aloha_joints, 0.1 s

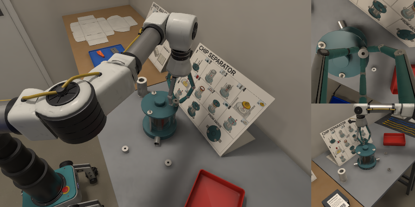R joints 98 31 -91 73 94 -94 126, 707 -209 174, 0 0 -100, 10 -99 0, 23, tips 0 -17 198, 16 9 199, -16 8 199. Torso joints 375. Base. Camera 421 -658 705, 28 64 -72, 91 -41 -1
[1.706, 0.535, -1.582, 1.269, 1.644, -1.640, 2.206, 0.13, 0.000, -0.017, 0.198, 0.016, 0.009, 0.199, -0.016, 0.008, 0.199, 0.375, 0.000, 0.000, 0.000]

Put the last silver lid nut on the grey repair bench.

[1.702, 0.534, -1.576, 1.266, 1.641, -1.644, 1.713, 0.04, 0.000, -0.006, 0.195, 0.001, 0.000, 0.193, 0.001, 0.000, 0.193, 0.375, 0.000, 0.000, 0.000]
